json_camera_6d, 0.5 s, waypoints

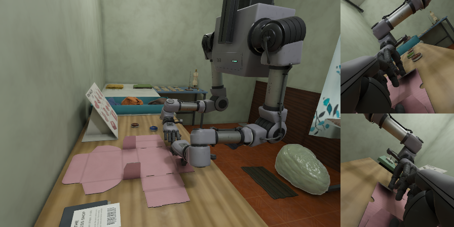R 22 172 911, 4 98 -20, 18 -20 -96, 19, tips 16 23 108, 23 70 109, 5 44 74, -11 40 66, -27 38 60. L 46 201 830, -21 67 71, 27 74 -62, 18, tips 15 -24 108, 23 -71 110, 5 -44 74, -11 -40 66, -27 -38 60. Base. Camera 1256, 6 -95 -31
{"right": {"position": [0.022, 0.172, 0.911], "rotation": [0.983, 0.001, 0.182, 0.179, -0.201, -0.963], "gripper": 0.019, "thumb": [0.016, 0.023, 0.108], "index": [0.023, 0.070, 0.109], "middle": [0.005, 0.044, 0.074], "ring": [-0.011, 0.040, 0.066], "little": [-0.027, 0.038, 0.060]}, "left": {"position": [0.046, 0.201, 0.830], "rotation": [0.939, -0.059, 0.338, 0.269, 0.739, -0.618], "gripper": 0.018, "thumb": [0.015, -0.024, 0.108], "index": [0.023, -0.071, 0.110], "middle": [0.005, -0.044, 0.074], "ring": [-0.011, -0.040, 0.066], "little": [-0.027, -0.038, 0.060]}, "base": [0.000, 0.000, 0.000]}

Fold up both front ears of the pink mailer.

{"right": {"position": [0.024, 0.186, 0.910], "rotation": [0.983, 0.003, 0.182, 0.179, -0.199, -0.964], "gripper": 0.021, "thumb": [0.016, 0.021, 0.109], "index": [0.023, 0.071, 0.109], "middle": [0.005, 0.044, 0.075], "ring": [-0.011, 0.040, 0.066], "little": [-0.027, 0.038, 0.060]}, "left": {"position": [0.044, 0.210, 0.839], "rotation": [0.939, -0.058, 0.339, 0.269, 0.738, -0.619], "gripper": 0.021, "thumb": [0.016, -0.022, 0.109], "index": [0.023, -0.071, 0.110], "middle": [0.005, -0.044, 0.075], "ring": [-0.011, -0.040, 0.066], "little": [-0.027, -0.038, 0.060]}, "base": [0.000, 0.000, 0.000]}
